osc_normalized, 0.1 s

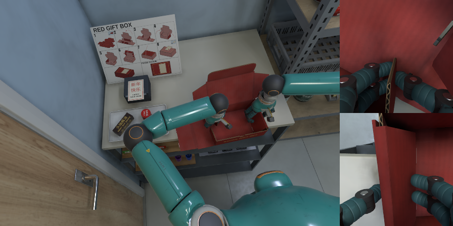R 457 -58 40, -1 1 -100, -9 100 1, 31, tips 0 -23 144, 12 25 146, -12 26 146. L 469 128 20, 17 -1 -99, -54 83 -10, 0, tips 0 5 143, 12 -9 146, -12 -9 146. Base. Camera 42 249 929, 48 7 -87, -8 -99 -12

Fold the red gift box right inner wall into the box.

[0.001, -0.010, -0.002, -0.004, -0.002, 0.001, 0.59, 0.000, 0.000, 0.000, 0.000, 0.000, 0.000, 0.000, 0.000, 0.000, 0.000, 0.000, 0.000, 0.000, 0.000, 0.000, 1.00, 0.000, 0.000, 0.000, 0.000, 0.000, 0.000, 0.000, 0.000, 0.000, 0.000, 0.000, 0.000]
